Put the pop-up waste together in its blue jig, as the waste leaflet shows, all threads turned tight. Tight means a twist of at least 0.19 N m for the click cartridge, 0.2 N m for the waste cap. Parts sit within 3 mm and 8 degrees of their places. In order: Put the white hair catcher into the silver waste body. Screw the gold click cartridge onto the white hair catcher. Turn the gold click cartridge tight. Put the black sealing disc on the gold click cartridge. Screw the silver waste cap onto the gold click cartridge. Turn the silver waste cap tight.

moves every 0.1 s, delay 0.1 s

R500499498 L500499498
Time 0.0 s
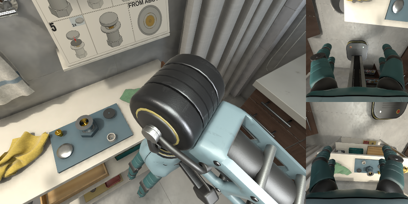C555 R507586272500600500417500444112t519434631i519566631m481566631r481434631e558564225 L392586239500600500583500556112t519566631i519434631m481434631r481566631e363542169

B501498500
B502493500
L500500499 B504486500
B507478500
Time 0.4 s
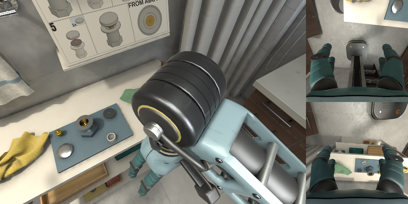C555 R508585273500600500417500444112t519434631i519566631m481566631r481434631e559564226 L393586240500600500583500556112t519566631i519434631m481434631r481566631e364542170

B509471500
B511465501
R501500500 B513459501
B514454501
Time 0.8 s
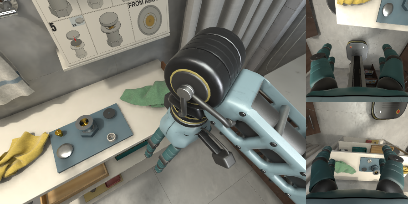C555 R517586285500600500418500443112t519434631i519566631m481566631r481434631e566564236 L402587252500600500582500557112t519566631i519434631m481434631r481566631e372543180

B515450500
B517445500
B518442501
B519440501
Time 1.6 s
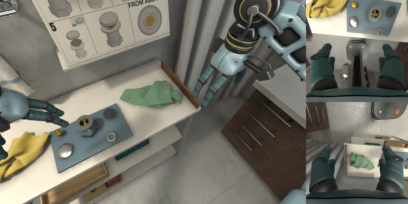C555 R549586326500600500418500443112t519434631i519566631m481566631r481434631e597564276 L434587292500600500582500557112t519566631i519434631m481434631r481566631e403542219

B518441500
B518443501
B517447501
B515451500
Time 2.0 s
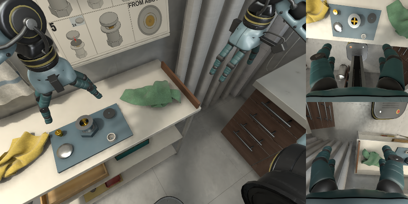C555 R565586347500600500418500443112t519434631i519566631m481566631r481434631e614564298 L451586313500600500582500557112t519566631i519434631m481434631r481566631e420542240

B513456500
B512461501
B510468501
B508475500
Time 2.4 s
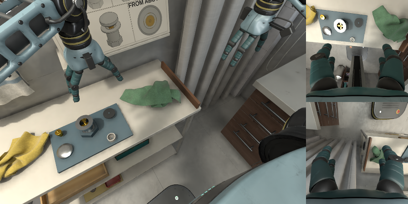C555 R577586362500600500418500443112t519434631i519566631m481566631r481434631e627564314 L462586328500600500582500557112t519566631i519434631m481434631r481566631e432542256

B506481500
B504488500
hold
hold
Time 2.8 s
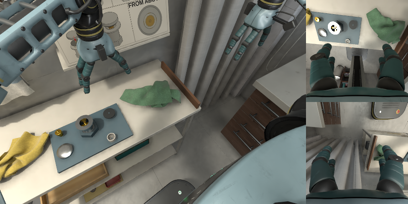C555 R582586369500600500418500443112t519434631i519566631m481566631r481434631e632564321 L467587335500600499582500557112t519566631i519434631m481434631r481566631e438542263

hold
L499505496501495500500t500488500i500512500m500512500r500488500
L500512495501489500500
L499521491501483500500t500489500i500511500m500511500r500489500
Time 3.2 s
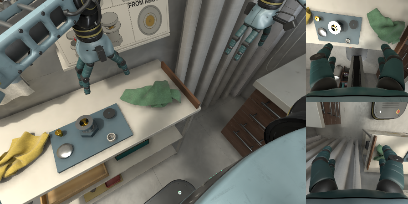C555 R581585368500600500418500443112t519434631i519566631m481566631r481434631e632564321 L466587334500600500580500560104t519559632i519440632m481440632r481560632e438543264

L497528488500479500500t500489499i500510499m500510499r500489499
L495535485500475500500t500489500i500511500m500511500r500489500
L495540483500473500500t500489500i500511500m500511500r500489500
L495543482500471500500t500488500i500512500m500512500r500488500
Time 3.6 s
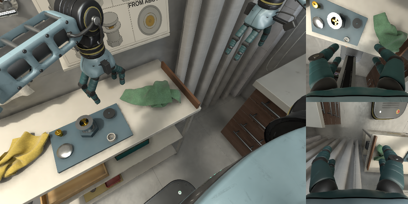C555 R581586368500600500418500443112t519434631i519566631m481566631r481434631e632564321 L466597330500600500563500578076t519545631i519453631m481453631r481547631e434546261

L495545481500469500500t500489500i500511500m500511500r500489500
L495545481500467499500t500495500i500510500m500510500r500495500
L495546481500466499500t500497500i500505500m500505500r500495500
L495545481500466499500t500497500i500503500m500503500r500496500
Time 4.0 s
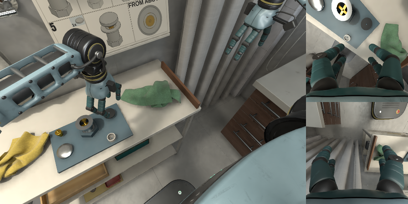C555 R581586368500600500418500443112t519434631i519566631m481566631r481434631e632564321 L464612324500600501531500595054t519535631i519465631m481465631r481537631e429551257

L495544482500466500500t500491498i500511498m500511498r500487498
L496542483500466500500t500497499i500505499m500505499r500496499
L496540485500467500500t500502500i500499500m500499500r500501500
L497537486500468500500
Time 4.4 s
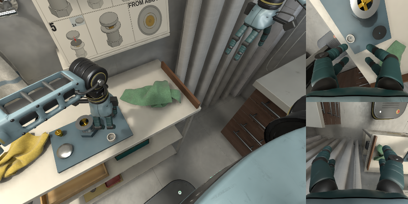C555 R581586368500600500418500443112t519434631i519566631m481566631r481434631e632564321 L463627319500600500492500600041t519529630i519472630m481472630r481529630e425557254

L497533487500469500500e497512497
L497529489500472500500e499509499
L498525490500475500500
L498520493500478500500
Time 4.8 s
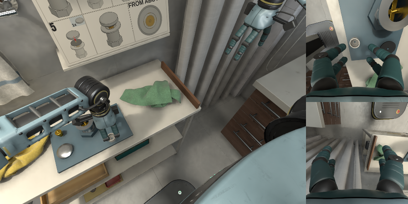C555 R581586368500600500418500443112t519434631i519566631m481566631r481434631e632564321 L462638315499600500458500591049t519533631i519467631m481467631r481533631e424561252

L498515494500482500500
L498511496500488500500
L499507497
hold
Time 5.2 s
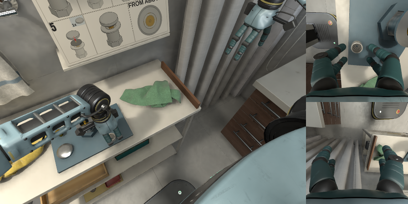C555 R581586368500600500418500443112t519434631i519566631m481566631r481434631e632564321 L462644314499600500441500581049t519533631i519467631m481467631r481533631e424564252

hold
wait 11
L499501498t500489500i500511500m500511500r500489500
L499503497501500499500t500497500i500505500m500505500r500495500
L498505497t500497500
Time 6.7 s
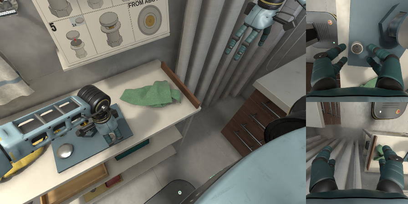C555 R581586368500600500418500443112t519434631i519566631m481566631r481434631e632564321 L462644314499600500441500581045t519531631i519469631m481469631r481531631e424564252

L498507497t500495500i500505500m500505500r500495500
L498508498t500496500i500505499m500505499r500495499
L498509498t500496500i500504500m500504500r500496500
L499508498t500498499i500504499m500504499r500496499
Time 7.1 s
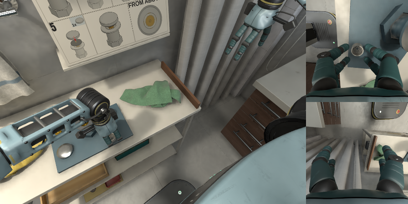C555 R581586368500600500418500443112t519434631i519566631m481566631r481434631e632564321 L461647313500600500441500581032t519524631i519476631m481476631r481525631e423565251

L499507498t500494499i500509498m500509498r500491498
Lt500499500i500502500m500502500r500498500
L499503499t500496500i500506499m500506499r500494499
Lt500502501i500496501m500496501r500504501
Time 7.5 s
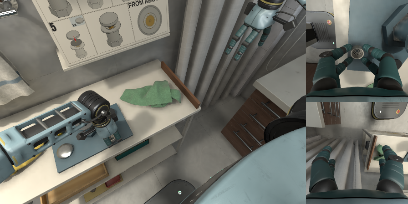C555 R581586368500600500418500443112t519434631i519566631m481566631r481434631e632564321 L461649313500600500441500581022t519520630i519482630m481482630r481518630e424566251

hold
L500500499r500504501
Lt500495500i500503501m500503501r500497501
Lt500495500
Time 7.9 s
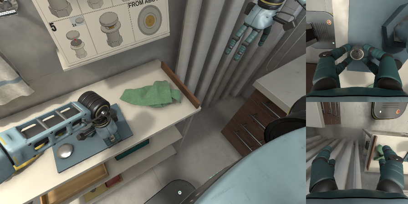C555 R581586368500600500418500443112t519434631i519566631m481566631r481434631e632564321 L461650313500600500441500581026t519521631i519479631m481479631r481521631e424567251

Lt500495500r500495500
Lt500495500i500505500m500505500r500495500
Lt500495500i500506500m500506500r500495500
Lt500495500i500506500m500506500r500495500
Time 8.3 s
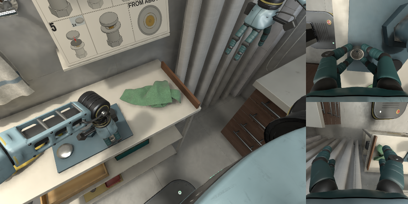C555 R581586368500600500418500443112t519434631i519566631m481566631r481434631e632564321 L461650313500600500441500581016t519515631i519483631m481483631r481516631e424567251

Lt500499500i500503500m500501500r500497500
Lt500497499i500505498m500505498r500495498
Lt500494497i500510495m500510495r500490495
Lt500491496i500513494m500514494r500486494
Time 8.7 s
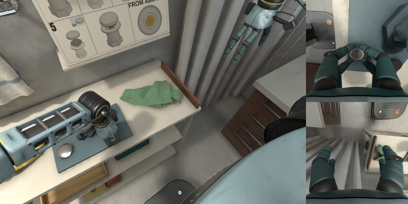C555 R581586368500600500418500443112t519434631i519566631m481566631r481434631e632564321 L461650313500600500441500581010t519513631i519487632m481486632r481514632e424567251

Lr500488495
Li500510496r500490496
Lm500510496
hold
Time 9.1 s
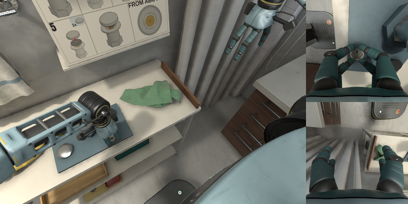C555 R581586368500600500418500443112t519434631i519566631m481566631r481434631e632564321 L461650313500600500441500581005t519510630i519489630m481489630r481511630e424567251

hold
L499491499500497500500
L498482500500494500500
L493472502500489500500
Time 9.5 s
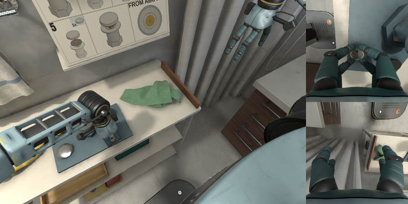C555 R581586368500600500418500443112t519434631i519566631m481566631r481434631e632564321 L461648313500600500439500580005t519510630i519489630m481489630r481511630e424566251

L487466504500485500500
L478464508500481500500
L470466511500478500500
L465471514500476500500
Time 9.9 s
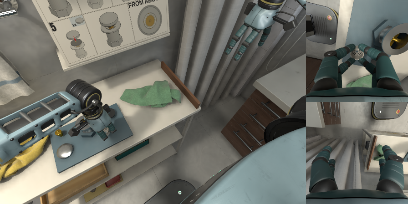C555 R581586368500600500418500443112t519434631i519566631m481566631r481434631e632564321 L456637315500600501426500568005t519510630i519489630m481489630r481511630e422562249

L462477515500474500500
L462484515500475500500
L465491514500476500500
L471499511500480501500
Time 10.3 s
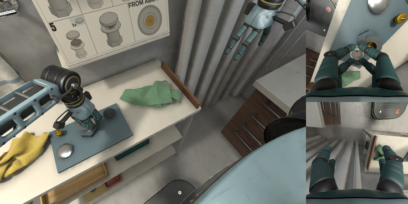C555 R581586368500600500418500443112t519434631i519566631m481566631r481434631e632564321 L443630320500600500410500544005t519510630i519489630m481489630r481511630e421559248

L477505508500483501500
L486507505500489501500
L492507502
hold
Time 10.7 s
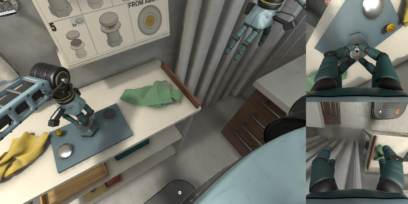C555 R581586368500600500418500443112t519434631i519566631m481566631r481434631e632564321 L436632323500600500404500527005t519510630i519489630m481489630r481511630e422560249

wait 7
Li501511495m501510496r501490496
hold
hold
hold
L501500498
L501502498501500499500i501510496m501510496r501490496
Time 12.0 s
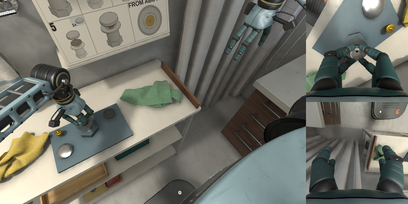C555 R581586368500600500418500443112t519434631i519566631m481566631r481434631e632564321 L435632323499600500403500526005t519510630i519489630m481489630r481511630e422561249

L501504498i501510496m501510496r501490496
L500505499i501511496m501510496r501490496
L500506499500500500500t499494497i501511495m501510496r501490496
Li501511495m501510496r501490496
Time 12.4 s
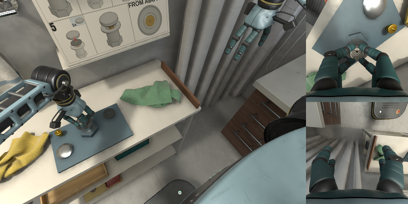C555 R581586368500600500418500443112t519434631i519566631m481566631r481434631e632564321 L436634323500600500403500526005t519510630i519489630m481489630r481511630e422561249

Li501511495m501510496r501490496
Li501511496m501510496r501490496
Lt499494498i501510496m501510496r501490496
Li501510496m501510496r501490496
L499500499i501511495m502510496r502490496
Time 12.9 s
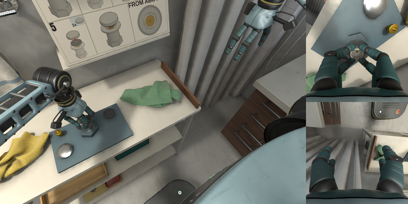C555 R581586368500600500418500443112t519434631i519566631m481566631r481434631e632564321 L436635323500600500403500526006t519511630i519489630m481489630r481511630e422562249

Lt499495498i501508497m501508497r501493497
L500500499t500498499i500503499m500503499r500498499
L501499498500499500500t500501500i500499500m500499500r500501500
L501499498500498500500t500503500i500497500m500497500r500503500
Lt500505500i500495500m500495500r500504500
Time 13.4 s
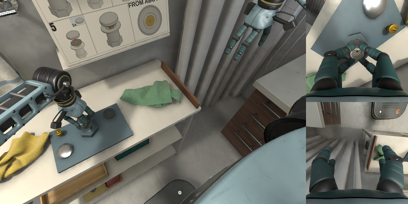C555 R581586368500600500418500443112t519434631i519566631m481566631r481434631e632564321 L436635323500600500403500526007t519512630i519488631m481488631r481513630e422562249

L500500499500497500500t499513500i500487500m500487500r500512500
L499499499500496500500t499514500i500486500m500486500r500514500
L494495498500492500500t499508500i500491500m500491500r500509500
L487491498500487500500i500497500m500497500r500503500
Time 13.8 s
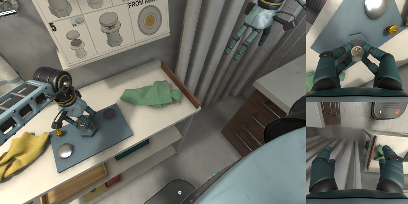C555 R581586368500600500418500443112t519434631i519566631m481566631r481434631e632564321 L436635323500600500403500522030t519523630i519478631m481478631r481522631e422562249

L474491497500477500500
L463495496500468500500
L454500495500460500500t500499500
L451504495501455500500e496501495
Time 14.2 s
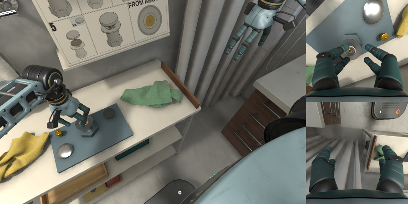C555 R581586368500600500418500443112t519434631i519566631m481566631r481434631e632564321 L429632322500600500400500500035t518526630i519474631m481474631r481526631e421561248

L453507495501454500500t500499500
L456508496500455501500t500500501
L463510496500460501500
L471510497500467501500
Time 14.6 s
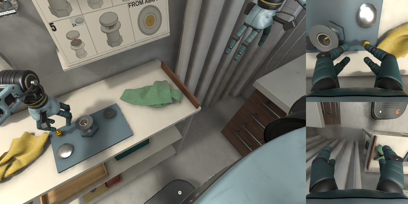C555 R581586368500600500418500443112t519434631i519566631m481566631r481434631e632564321 L413634321501600500413500450034t518525631i519474631m481474631r481526631e420562246

L481510497501478501500
L489508498
L495505498
L498502498500499500500
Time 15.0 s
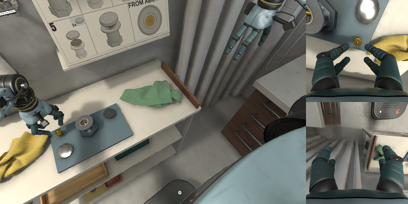C555 R581586368500600500418500443112t519434631i519566631m481566631r481434631e632564321 L405638320500600500432500426035t518525631i519474631m481474631r481526631e421564247

hold
L501500499
hold
hold
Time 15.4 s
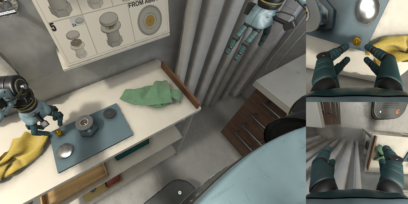C555 R581586368500600500418500443112t519434631i519566631m481566631r481434631e632564321 L405639320500600500433500426035t518525631i519474631m481474631r481526631e421565247

hold
L500503499
L500508499
L500513499
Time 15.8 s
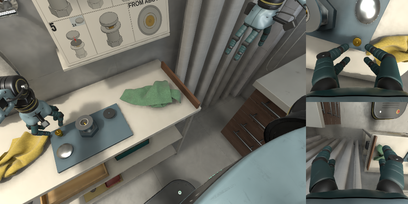C555 R581586368500600500418500443112t519434631i519566631m481566631r481434631e632564321 L405639320500600500433500426035t518525631i519474631m481474631r481526631e421565247

L500516499
L500516499
L500515498
L500511498
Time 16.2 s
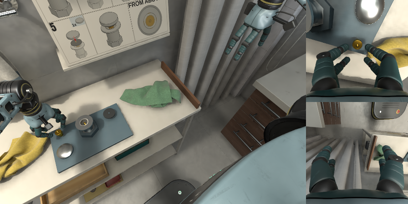C555 R581586368500600500418500443112t519434631i519566631m481566631r481434631e632564321 L405644320500600500433500426035t518525631i519474631m481474631r481526631e422567248

L500507499
L500504499
hold
hold
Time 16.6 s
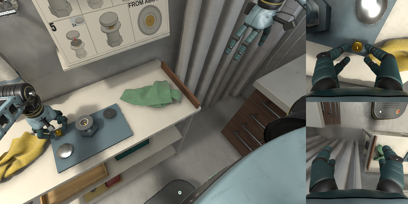C555 R581586368500600500418500443112t519434631i519566631m481566631r481434631e632564321 L405647320500600500433500426035t518525631i519474631m481474631r481526631e422569249

Lt500494499i500505500m500505500r500495500
Lt500497500i500503500m500503500r500497500
Lt500490497i500515496m500515496r500485496
Lt500496500i500504500m500504500r500496500
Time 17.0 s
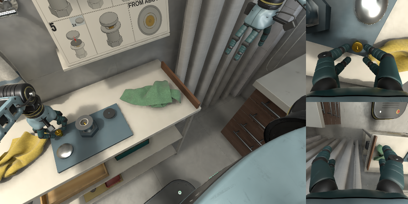C555 R581586368500600500418500443112t519434631i519566631m481566631r481434631e632564321 L405647320500600500433500426028t518522631i519478631m481478631r481522630e422569249

Lt500496501i500503501m500503501r500497501
Lt500502501i500497501m500501502r500500502
Lr500498501
Lt500492497i500511496m500510496r500490496
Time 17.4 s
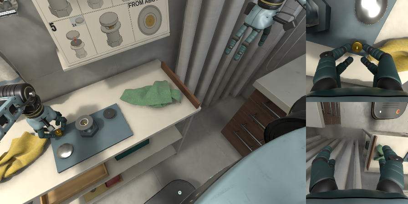C555 R581586368500600500418500443112t519434631i519566631m481566631r481434631e632564321 L405647320500600500433500426024t518520631i519480631m481483631r481517631e422569249

Lt500481493i500526489m500523489r500477489
Lt500474488i500536480m500532480r500468481
Lm500524484r500476485
Li500535481m500521487r500479487
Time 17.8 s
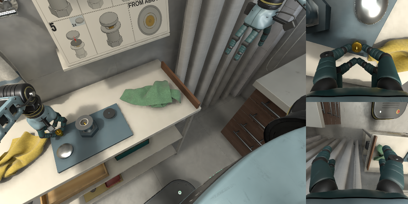C555 R581586368500600500418500443112t519434631i519566631m481566631r481434631e632564321 L405647320500600500433500426018t518516630i519482630m481495626r481505626e422569249

Lt501478490i500533482m500519488r500481488
Lt501479491i500532483m500518489r500482489
Lt500480491i500531484r500483490
Lm500517490
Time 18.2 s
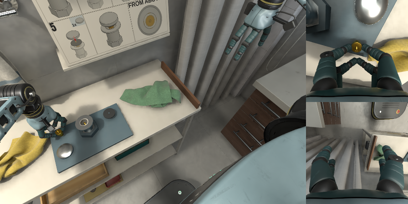C555 R581586368500600500418500443112t519434631i519566631m481566631r481434631e632564321 L405647320500600500433500426018t519516630i519482630m481495627r481505626e422569249

Lt500481492i500530485r500484491
L500495498m500516491
L501487498
L504477499501499500500
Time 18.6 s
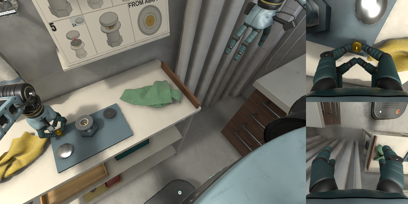C555 R581586368500600500418500443112t519434631i519566631m481566631r481434631e632564321 L405647320500600500433500426018t519516630i519482630m481495627r481505627e422569249

L510469501501497500500
L519464502500496500500i500529486r500485491
L528464504500495499500
L535468505500495499500
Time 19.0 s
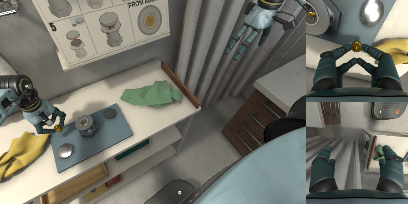C555 R581586368500600500418500443112t519434631i519566631m481566631r481434631e632564321 L409637321500600501435500424018t519516630i519482630m481495627r481505627e421564247

L540474506500495499500
L541481506500495500500
L540488505499495500500
L535495505500495499500t500482493i501529486m500515492r500485492
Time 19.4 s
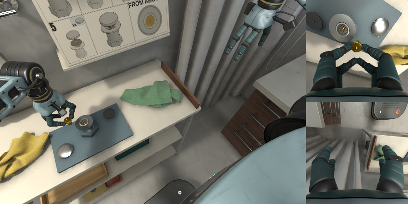C555 R581586368500600500418500443112t519434631i519566631m481566631r481434631e632564321 L422628324500600501440500420018t519516630i519482630m481495627r481505627e421559247

L528502503500496499500
L520506502500497499500
L511508500
L505506500t499483493i501528487m500514492r500486492
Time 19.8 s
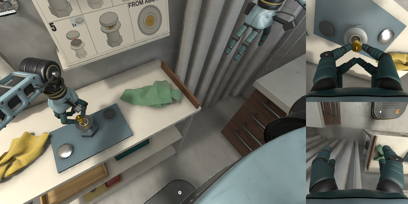C555 R581586368500600500418500443112t519434631i519566631m481566631r481434631e632564321 L431629325500600500444500417018t519516630i519482630m481495627r481505627e422559250

Li501527487r500487493
Li501527488m500513493
Li501526488
hold
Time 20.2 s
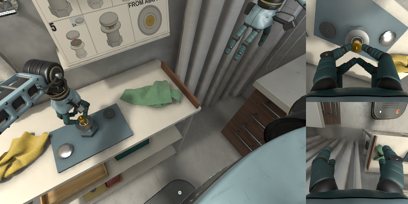C555 R581586368500600500418500443112t519434631i519566631m481566631r481434631e632564321 L432630326500600500444500417018t518516630i519482631m481495627r481505627e423560251

hold
Lt501484494i501526488r500488494
hold
hold
hold
